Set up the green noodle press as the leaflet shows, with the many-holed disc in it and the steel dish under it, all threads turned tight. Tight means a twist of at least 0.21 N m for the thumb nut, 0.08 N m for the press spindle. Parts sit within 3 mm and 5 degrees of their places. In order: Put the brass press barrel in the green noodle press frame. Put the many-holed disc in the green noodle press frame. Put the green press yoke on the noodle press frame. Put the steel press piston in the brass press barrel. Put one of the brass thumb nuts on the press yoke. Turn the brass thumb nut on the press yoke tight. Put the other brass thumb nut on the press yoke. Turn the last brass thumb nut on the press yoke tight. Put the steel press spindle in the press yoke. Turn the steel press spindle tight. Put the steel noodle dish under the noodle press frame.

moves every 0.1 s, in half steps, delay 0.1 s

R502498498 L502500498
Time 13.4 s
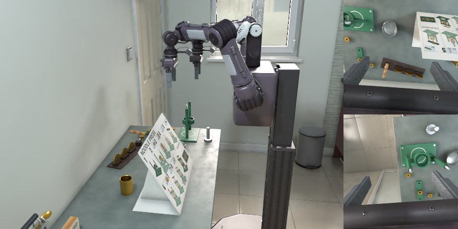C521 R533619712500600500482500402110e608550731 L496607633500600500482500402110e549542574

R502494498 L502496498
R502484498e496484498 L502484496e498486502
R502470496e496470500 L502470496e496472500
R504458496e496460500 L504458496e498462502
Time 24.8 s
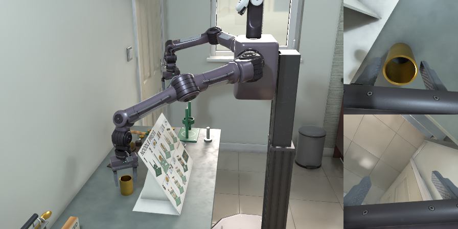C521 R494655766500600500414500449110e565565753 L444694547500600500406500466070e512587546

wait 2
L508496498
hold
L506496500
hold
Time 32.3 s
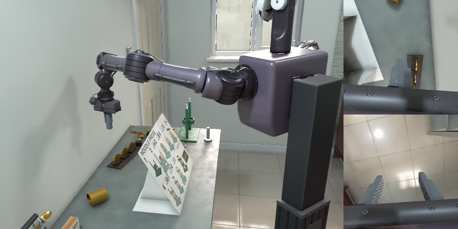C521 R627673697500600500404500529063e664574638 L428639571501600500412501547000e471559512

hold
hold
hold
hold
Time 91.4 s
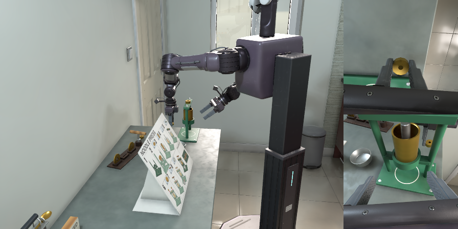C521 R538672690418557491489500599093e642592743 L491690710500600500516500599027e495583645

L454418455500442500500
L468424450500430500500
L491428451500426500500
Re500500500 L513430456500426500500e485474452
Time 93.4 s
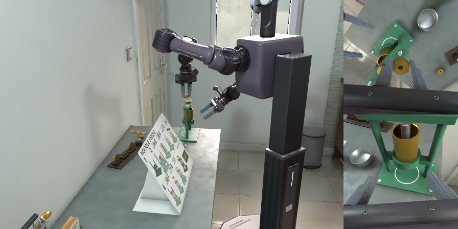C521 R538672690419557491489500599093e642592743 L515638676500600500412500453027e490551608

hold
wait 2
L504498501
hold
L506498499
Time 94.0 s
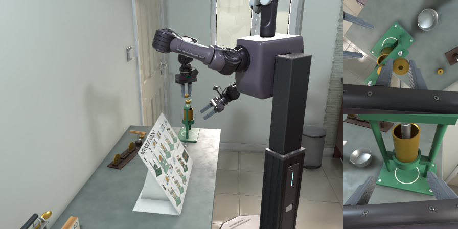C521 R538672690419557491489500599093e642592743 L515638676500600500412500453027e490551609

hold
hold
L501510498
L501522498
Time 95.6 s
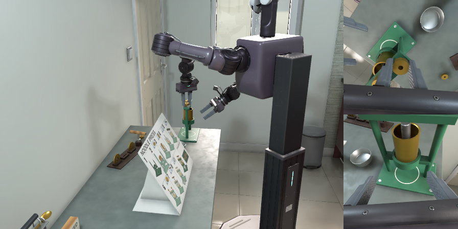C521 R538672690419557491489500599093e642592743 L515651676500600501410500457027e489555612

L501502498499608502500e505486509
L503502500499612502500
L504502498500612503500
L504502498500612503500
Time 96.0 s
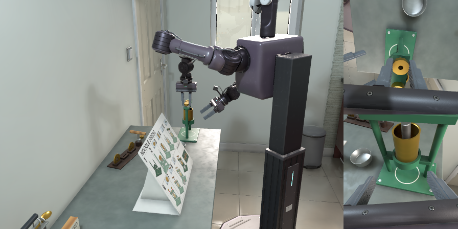C521 R538672689419557491489500599093e642592743 L515651676500600501407500536027e489553612

L504502498499612502500
L504502498500612503500
L504502498500612503500
L504502498499610502500
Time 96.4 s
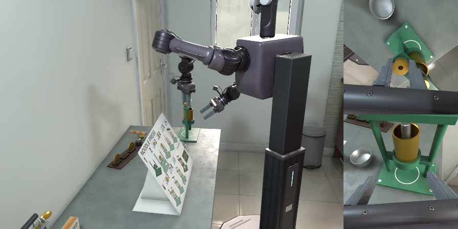C521 R538672690419557491489500599093e642592743 L515651676500600501465499593027e490553612

L504502498499612502500e496510505
L505502497500612503500
L505502497499612502500
L505502497499612502500e502490507
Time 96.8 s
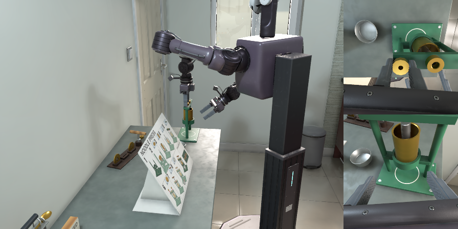C521 R538672690419557491489500599093e642592743 L515651676499600501546500589027e489554612

L505502497499612502500
L504502495499612502500e498508506
L504502495499610502500
L504502495499612502500
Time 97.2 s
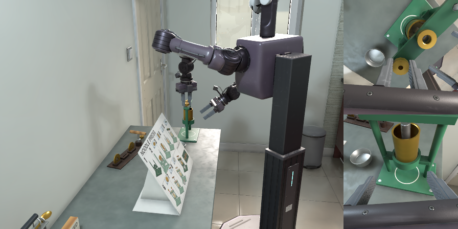C521 R538672690419557491489500599093e642592743 L515651676500600501597500526027e489554612

L504502495499612502500
L504502495499612502500e499504507
L503502497500612503500
L503502497500610503500
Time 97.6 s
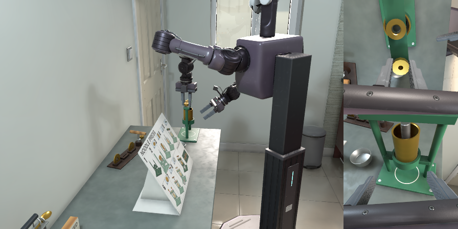C521 R538672690419557491489500599093e642592743 L515651676500600501584500445027e489554612

L503502497499612504500
L503502497500612503500
L503502497499612502500
L503502497499604502510
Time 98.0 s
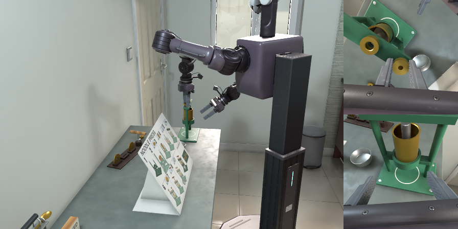C521 R538672690418557491489500599093e642592743 L515651676500600501515501401027e490553612

L503502497499566502509
hold
hold
hold
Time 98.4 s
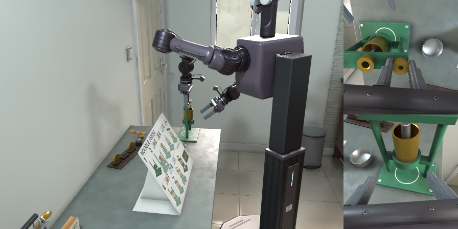C521 R538672690419557491489500599093e642592743 L515651676500600501476500403027e490552613

hold
hold
hold
L503498500502454501500
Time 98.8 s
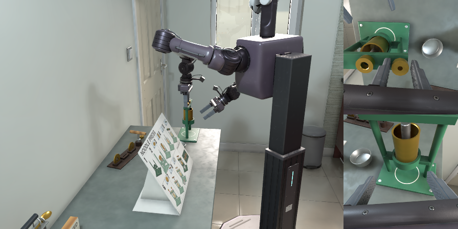C521 R538672690419557491489500599093e642592743 L515651676500600500476500403036e490552613

L501498498502408501500
L503498497501392498500
L503498500501390498500
L503498500500390500500
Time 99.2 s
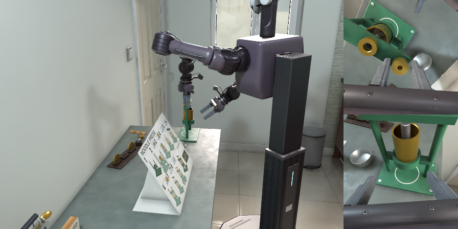C521 R538672690419557491489500599093e642592743 L515651676500600501550501413036e489556612

L503498500500390500500e497506503
L503498500501390498500
L504498498501390498500
L503498497500390500500e499506504
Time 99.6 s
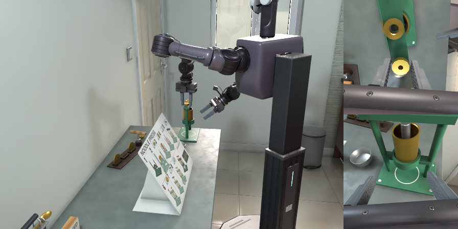C521 R538672690419557491489500599093e642592743 L515651676500600501598500479036e488558611

L503500500500390500500
L503498500502390501500
L503498500500390500500e497506503
L504498498500390500500
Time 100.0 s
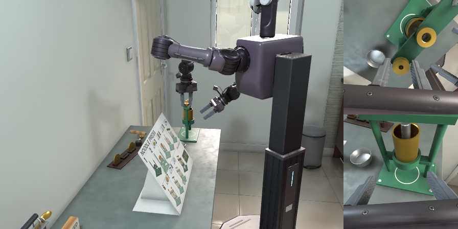C521 R538672690419557491489500599093e642592743 L515651676500600500581500559036e488560611

L503498500500390500500
L503498500500390500500e499502504
L503498500500390500500
L504498498502390501500
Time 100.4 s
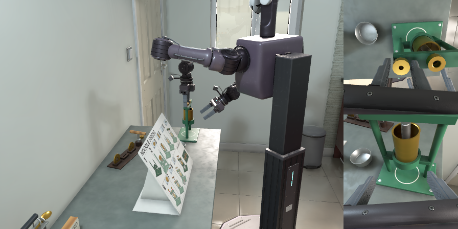C521 R538672689419557491489500599093e642592743 L515651676500600500511500599036e487561611

L504500498502390501500e500492503
L504498498501390498500
L503496500501390498500e502494504
L501500498501390498500
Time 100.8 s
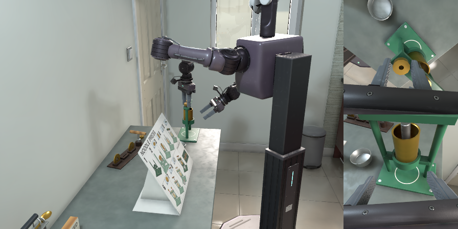C521 R538672690419557491489500599093e642592743 L515651676499600501433499574036e488560611

L503498500500390500500
L504498498500390500500
L503498500500390500500e501492506
L503498500501390498500e503484505
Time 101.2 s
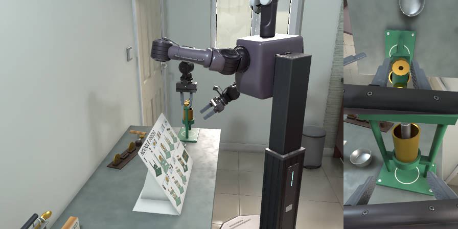C521 R538672690419557491489500599093e642592743 L515651676499600500400499500036e487561611

L503498500501398498464
L504500498500432500500
L503498497500468500500
L503498500500494500500
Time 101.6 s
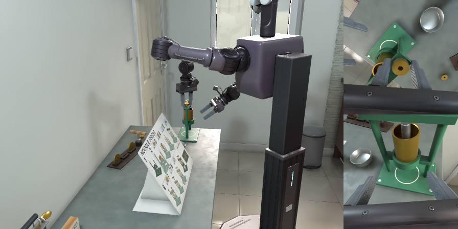C521 R538672690419557491489500599093e642592743 L515651676500600501414500449028e487561611

L503498500500516500500
L501498498500554500500e503490505
L503498500499590502500
L503498500499608502500
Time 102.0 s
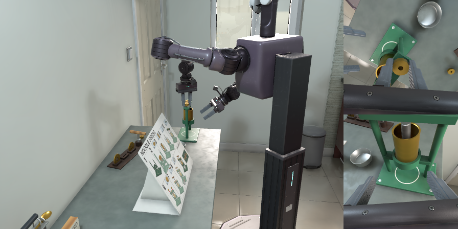C521 R538672690419557491489500599093e642592743 L515651676500600500401500485027e488560611

L503498500499610502500e502490507
L503498500500610503500
L503498500500610503500
L504498498499612502500e502488507
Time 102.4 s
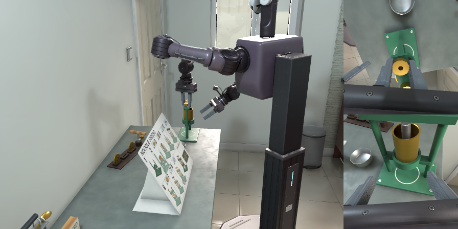C521 R538672690419557491489500599093e642592743 L515651676500600500423500563027e488559611

L504498498500610503500
L504498498500610503500
L504498498499610502500e502488507
L505498497499610502500
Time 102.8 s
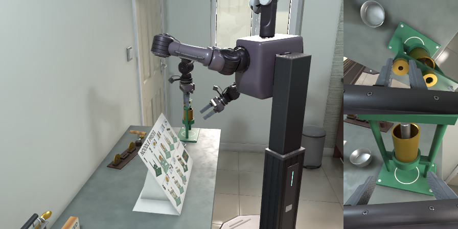C521 R538672690419557491489500599093e642592743 L515651676500600500495500600027e489556612

L505498497499610502500e504488508
L505498497499610502500
R504498498 L505498497499610502500e504488508
L505498497499610502500
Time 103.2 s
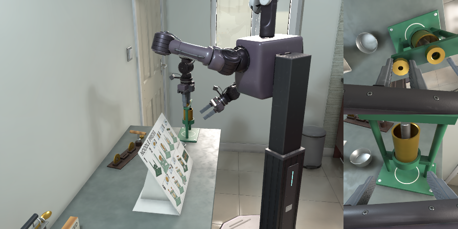C521 R538672690419557491489500599093e642592743 L515651676500600501571500570027e489554612

L504498495499610502500e504486508
L504498495499610502500e499500504
L504498495499612502500
L504498495500610503500
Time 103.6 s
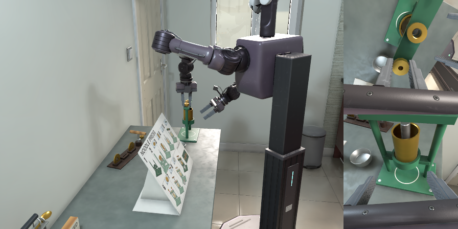C521 R538672690419557491489500599093e642592743 L515651676500600501600500494027e489554612

L504498495500610503500
L502498494499610502500
L502498494499610504500e499504507
L501500496499610504500
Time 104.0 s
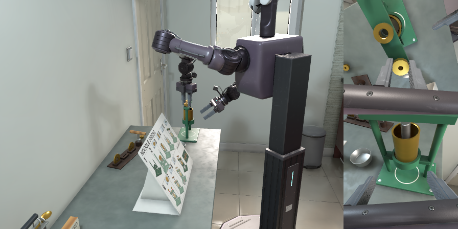C521 R538672690418557491489500599093e642592743 L515651676500600501562501422027e489554612

L501500496499610502500
L501500496499610502500
L501500496499602502510e505488509
L500498497499562502509
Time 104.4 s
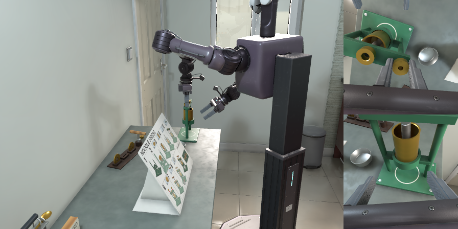C521 R538672690419557491489500599093e642592743 L515651676500600501485501401027e490552612

L500498497500522503500
hold
hold
hold
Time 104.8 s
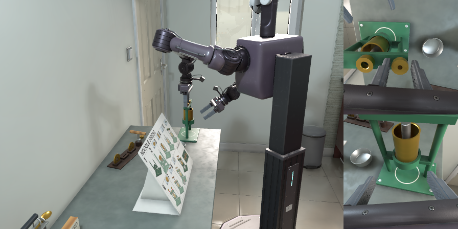C521 R538672689419557491489500599093e642592743 L515651675499600501476501403036e490552612

hold
hold
L504500498500454500500
L504500498501406498500
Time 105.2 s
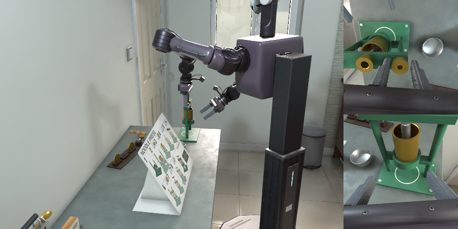C521 R538672690419557491489500599093e642592743 L515651676499600501490501401036e490552612

L503498500501390498500e497508503
L501498498500390500500
L503498500500390500500
L504498501501390498500
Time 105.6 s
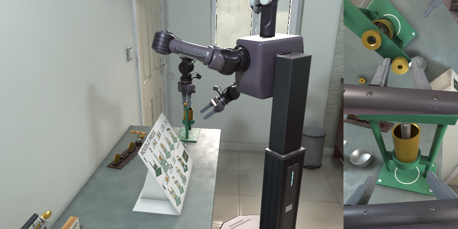C521 R538672690419557491489500599093e642592743 L515651676499600500567501425036e489555612

L503498500501390498500e499508502
L503498497500390500500
L504498498500390500500
L503498500500390500500e497506503
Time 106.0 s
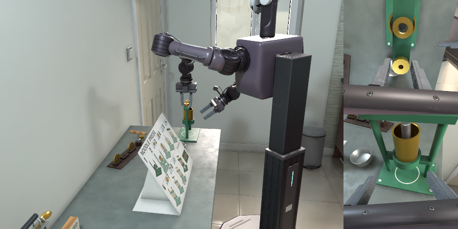C521 R538672689419557491489500599093e642592743 L515651676500600500600500500036e488557612

L503498500500390500500
L503498500502390501500
L504500498502390501500e497506503
L503498500501390498500
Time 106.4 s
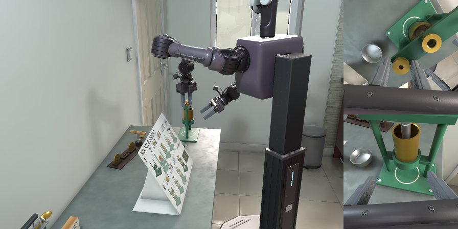C521 R538672690419557491489500599093e642592743 L515651676499600501567500574036e488559611

L503498500501390498500
L503500497500390500500e499506504
L504498498500390500500
L504498501500390500500
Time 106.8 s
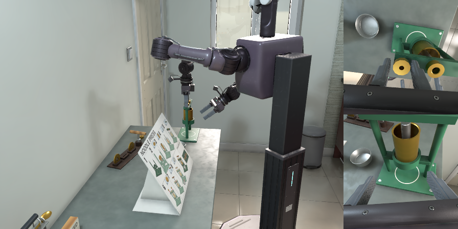C521 R538672690419557491489500599093e642592743 L515651676499600501490499599036e487561611

L503498500500390500500e497506503
L501498498500390500500
L504498498501390498500e503490505
L504498498501390498500
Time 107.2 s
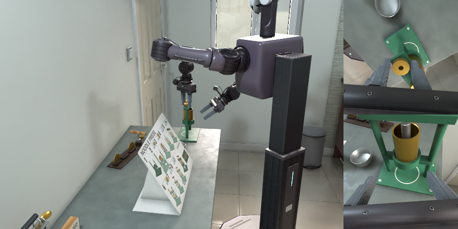C521 R538672690419557491489500599093e642592743 L515651676500600501419499559036e487561611

L503498500500390500500e501496506
L503500500500390500500
L503498500500390500500
L504498498501396498464e500504503
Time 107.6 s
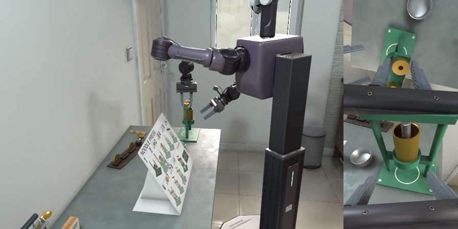C521 R538672690419557491489500599093e642592743 L515651676499600500402499479036e487562611

L503498500500430500500
L503498500500468500500
L504498498500496500500
L504498498502516501500
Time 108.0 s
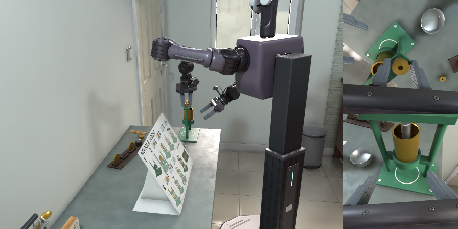C521 R538672690419557491489500599093e642592743 L515651676500600500414500450028e487562611

L501498498500554500500
L501498498499592502500
L503498500500608503500e502490507
L503498500499610502500
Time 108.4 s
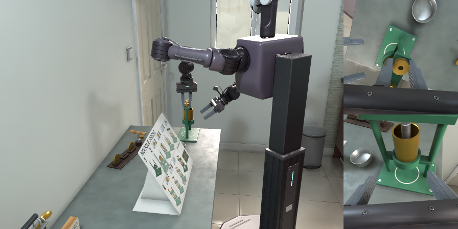C521 R538672690419557491489500599093e642592743 L515651676500600501400500507027e487561611

L504498498499610502500
L504498498499610502500e502490507
L504500498499610502500
L504500498500610503500e502488504
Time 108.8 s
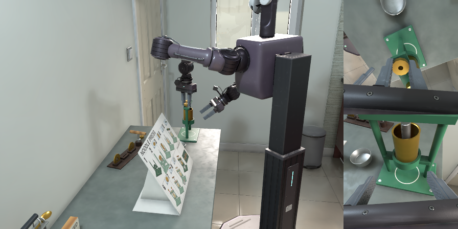C521 R538672690419557491489500599093e642592743 L515651676500600500438500578027e488559611

L504500498500610503500
L504500498499610502500
L504500498499610502500e502490507
L505500497499612502500
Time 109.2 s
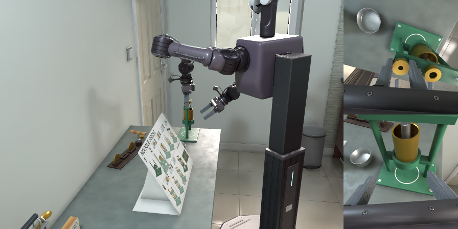C521 R538672690419557491489500599093e642592743 L515651676500600501516499599027e488557612

L505500497499610502500
L505500497499610502500e502486504
L504500495499610502500
L504500495499610502500
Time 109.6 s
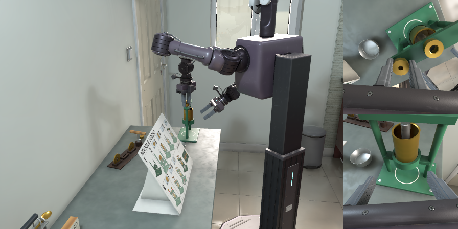C521 R538672690419557491489500599093e642592743 L515652676500600501584500554027e489555612

L504500495499610502500e504488508
L504500495499610502500
L504500495500610503500
L504500495500610503500e501504508
